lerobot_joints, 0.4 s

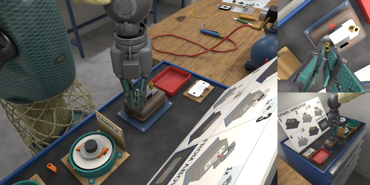R joints 157 18 19 103 -27 -62 89, 700 -202 91, 0 0 -100, 90 43 0, 10. Torso joints 484. Camera 894 -517 438, -38 64 -67, 88 46 -5
{"j1.pos": 157.4, "j2.pos": 18.2, "j3.pos": 18.9, "j4.pos": 103.5, "j5.pos": -26.6, "j6.pos": -62.0, "j7.pos": 89.2, "grip.pos": 9, "t1.pos": 484.2}

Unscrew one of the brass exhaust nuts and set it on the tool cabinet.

{"j1.pos": 161.3, "j2.pos": 9.5, "j3.pos": 10.0, "j4.pos": 105.8, "j5.pos": -14.3, "j6.pos": -57.4, "j7.pos": 119.7, "grip.pos": 23, "t1.pos": 484.3}
